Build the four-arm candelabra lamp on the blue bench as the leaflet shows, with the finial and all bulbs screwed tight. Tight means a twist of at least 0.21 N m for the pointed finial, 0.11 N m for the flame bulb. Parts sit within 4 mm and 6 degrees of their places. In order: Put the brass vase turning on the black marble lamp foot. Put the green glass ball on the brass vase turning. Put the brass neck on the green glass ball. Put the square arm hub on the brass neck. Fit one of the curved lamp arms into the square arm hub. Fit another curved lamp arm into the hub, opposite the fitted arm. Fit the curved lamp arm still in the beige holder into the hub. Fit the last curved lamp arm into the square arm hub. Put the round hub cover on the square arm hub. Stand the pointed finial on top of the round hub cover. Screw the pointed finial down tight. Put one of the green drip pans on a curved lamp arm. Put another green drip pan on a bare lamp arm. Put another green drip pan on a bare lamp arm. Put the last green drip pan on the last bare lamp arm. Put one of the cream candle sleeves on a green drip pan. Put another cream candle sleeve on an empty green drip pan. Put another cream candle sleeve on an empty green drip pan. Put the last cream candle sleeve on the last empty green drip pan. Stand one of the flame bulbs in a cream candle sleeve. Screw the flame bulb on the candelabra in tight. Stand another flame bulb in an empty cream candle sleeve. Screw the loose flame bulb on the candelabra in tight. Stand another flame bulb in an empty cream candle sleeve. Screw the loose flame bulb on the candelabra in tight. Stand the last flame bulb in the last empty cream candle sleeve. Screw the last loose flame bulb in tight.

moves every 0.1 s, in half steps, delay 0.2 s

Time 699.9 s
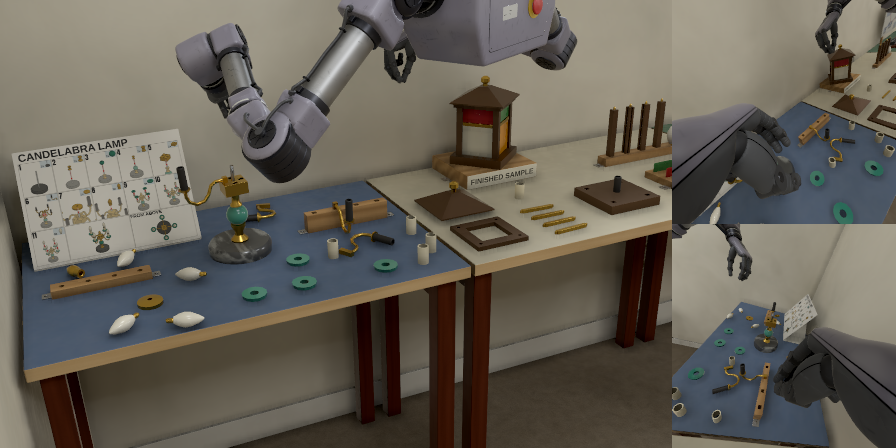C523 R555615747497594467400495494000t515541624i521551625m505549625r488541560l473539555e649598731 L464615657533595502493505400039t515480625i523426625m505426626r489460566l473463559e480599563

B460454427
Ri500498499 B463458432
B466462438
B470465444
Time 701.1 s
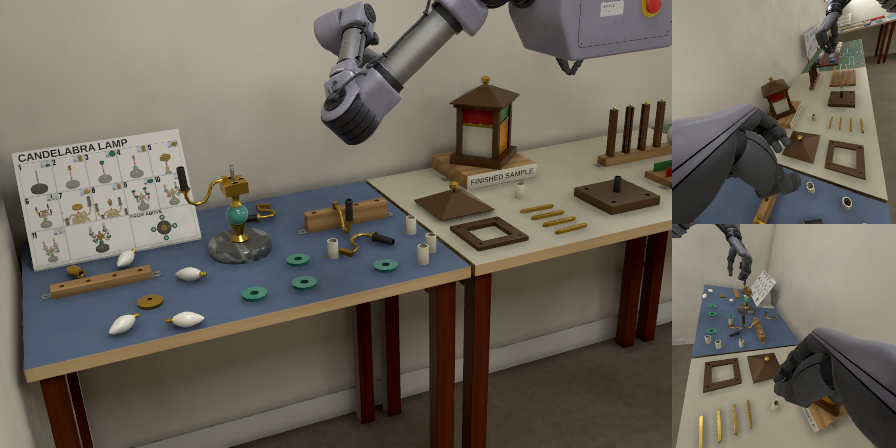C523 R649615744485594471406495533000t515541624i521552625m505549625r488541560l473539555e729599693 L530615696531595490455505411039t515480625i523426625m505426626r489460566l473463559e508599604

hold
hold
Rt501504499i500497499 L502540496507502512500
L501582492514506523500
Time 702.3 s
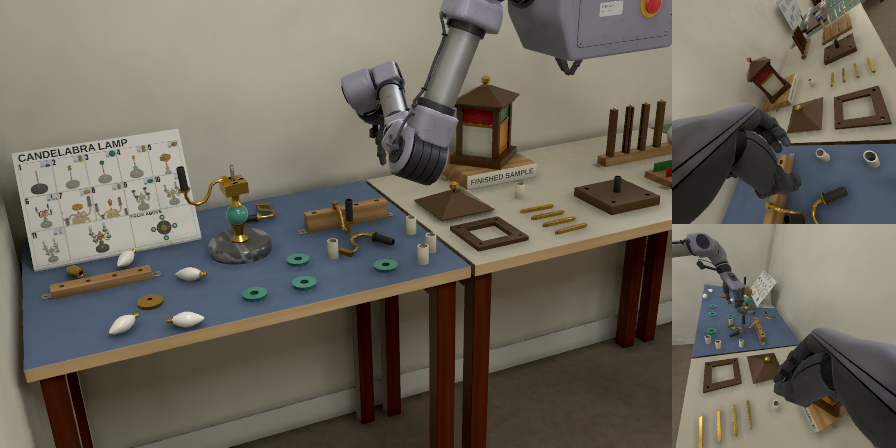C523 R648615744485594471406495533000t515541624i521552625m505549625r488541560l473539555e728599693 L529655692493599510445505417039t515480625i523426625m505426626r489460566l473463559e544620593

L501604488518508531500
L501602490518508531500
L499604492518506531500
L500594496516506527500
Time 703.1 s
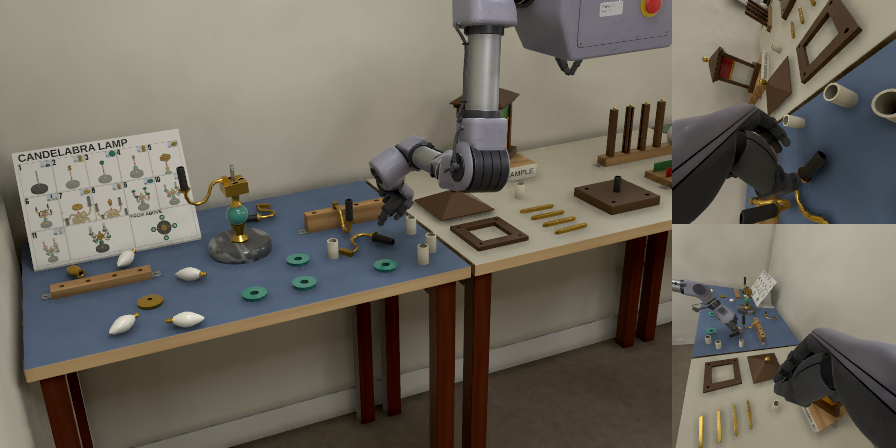C523 R648615744485594471406495533000t515541624i521552625m505549625r488541560l473539555e728599693 L528690690462587531437500423039t515480625i523426625m505426626r489460566l473463559e567623591

L492532507502500498500
L487560513
L485562513
L491546509
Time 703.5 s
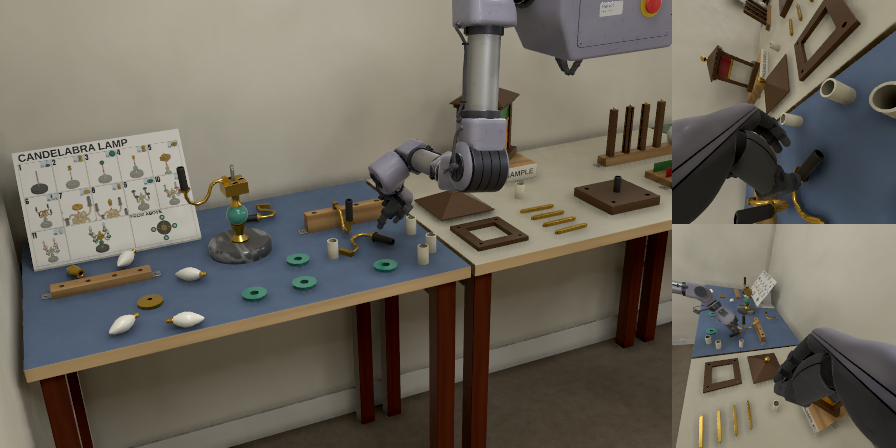C523 R648615744485594471406495533000t515541624i521552625m505549625r488541560l473539555e728599693 L526696691462587532437501423039t515480625i523426625m505426626r489460566l473463559e566624594

L494532504
L496520502
hold
L500502500
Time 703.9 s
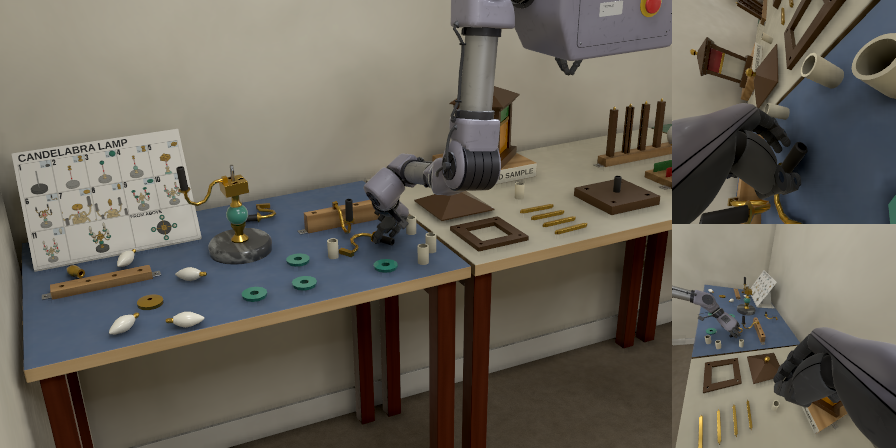C523 R648615744485594471406495533000t515541624i521552625m505549625r488541560l473539555e728599693 L525703693462587532437501423039t515480625i523426625m505426626r489460566l473463559e564625598

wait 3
Lt500497500i500502500m500502500
Lt500494500i500505500m500506500
Li500505500
Lt500495500i499505500m500506500
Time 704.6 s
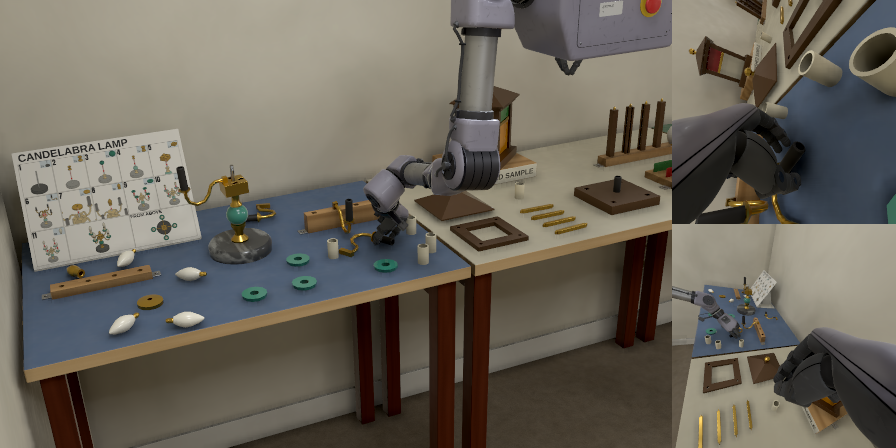C523 R648615744485594471406495533000t515541624i521552625m505549625r488541560l473539555e728599693 L525704693462587532437501423037t515479625i523427625m505428626r489460566l473463559e564625599

Lt500495500i499505500m500506500
Lt500495500i499505500m500506500
Lt500495500i499506500m500506500
Lt500495500i499506500m500506500
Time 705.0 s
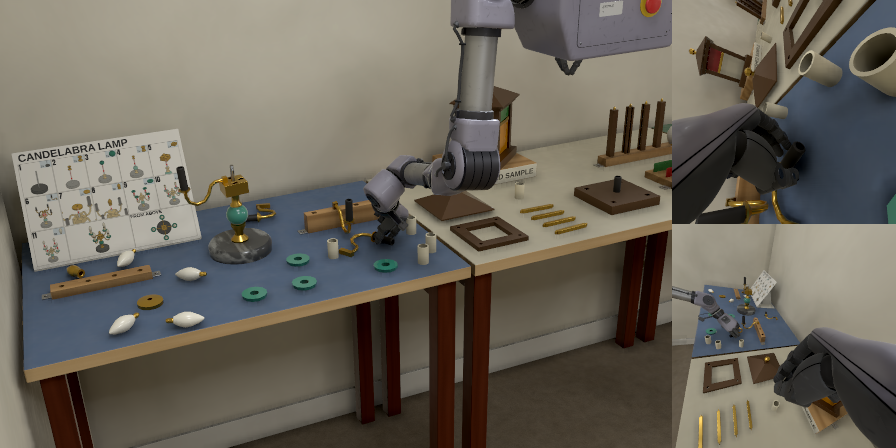C523 R648615744485594471406495533000t515541624i521552625m505549625r488541560l473539555e728599693 L525704693462587532437501423023t515472625i522434626m505436626r489460566l473463559e564625599

Lt500495500i499506500m500506500
Lt500498499i500502499m500502499
Lt501486495i500506497m500506496r500500499l500500499
Lt503473489i499512495m500512493r500500497l500500498
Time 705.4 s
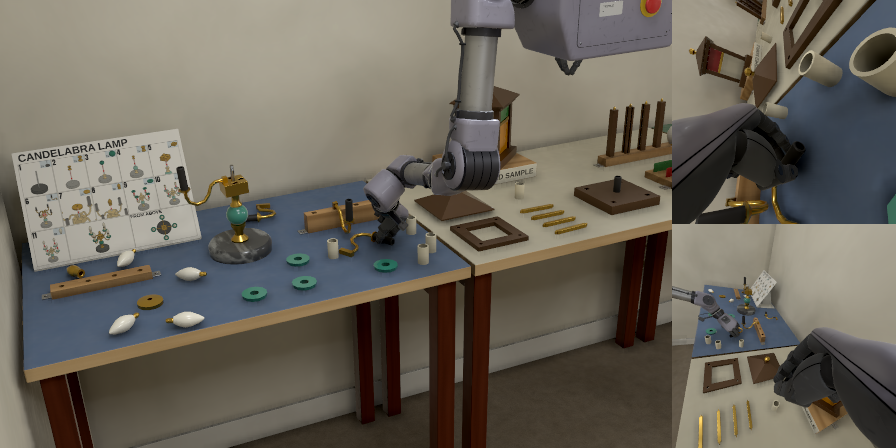C523 R648615744485594471406495533000t515541624i521552625m505549625r488541560l473539555e728599693 L525703693462587532437501423015t515470625i522439626m505441627r489460566l473463559e564625599

Lt504465485i499516494m500516492l500500497
Lt504467485i499517494m500516492r500500497
Lr500500497l500500498
Ll500500498
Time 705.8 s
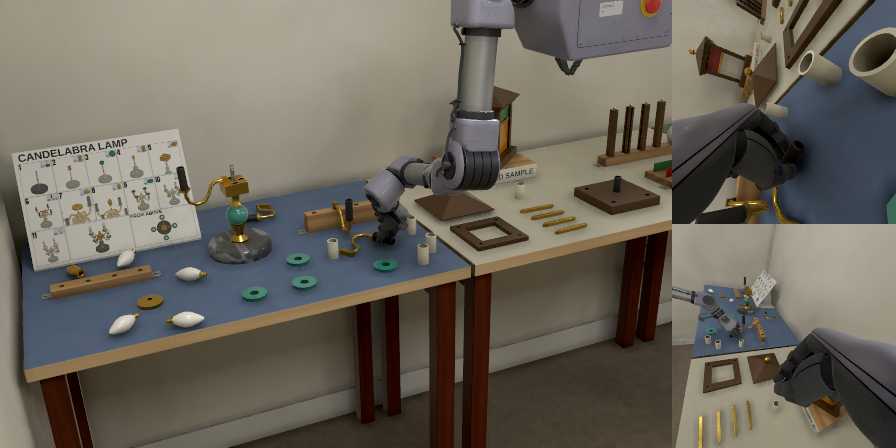C523 R648615744485594471406495533000t515541624i521552625m505549625r488541560l473539555e728599693 L525704693462587532437501423012t515467624i522439625m505441625r489460563l473463557e564625599

Lt504469486r500500497l500500498
L500494500
L498462498496498494500i499518493r500499497l500499498
L495428492491498487500
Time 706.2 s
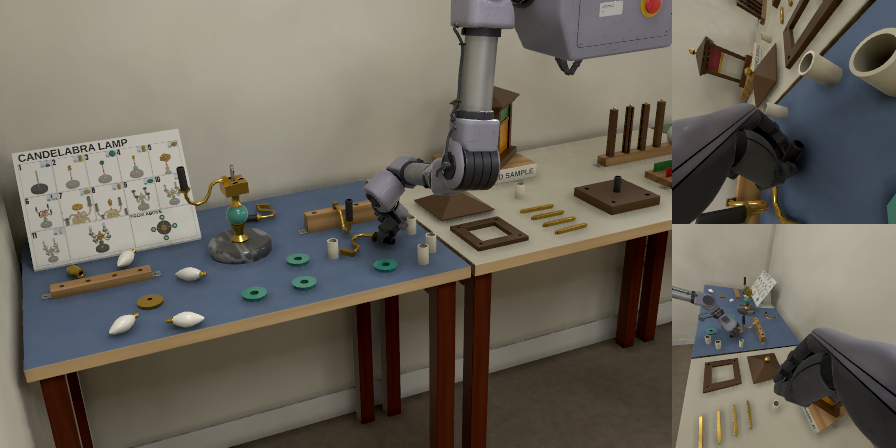C523 R648615744485594471406495533000t515541624i521552625m505549625r488541560l473539555e728599693 L525703693462587532437501423011t515466624i522439625m505441625r489460560l473463555e564625598

L492416481484498477500
L491426467480498471500r500499498l500499498
L491432457477498468500
L490436453477498466500
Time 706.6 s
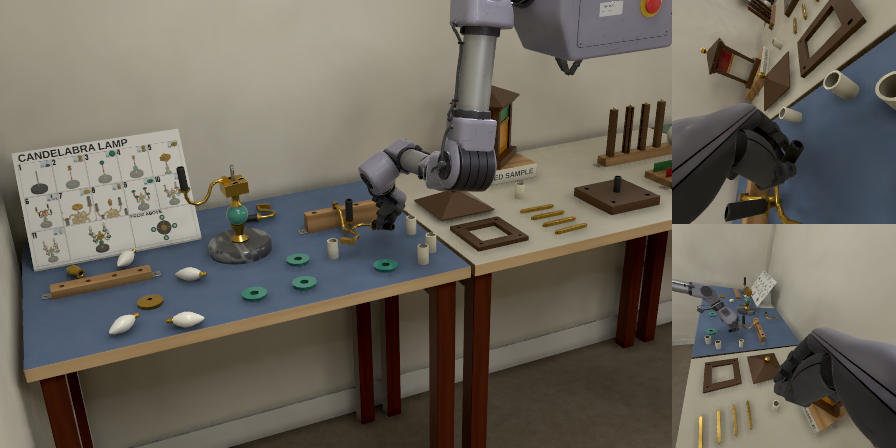C523 R648615744485594471406495533000t515541624i521552625m505549625r488541560l473539555e728599693 L525690690472593524438502422011t515466624i522439625m505441625r488459557l473462553e557623592

L488438451477496466500
L488438449475496466500r500499500l500499499
L490442447477498468500
L490442447477498466500
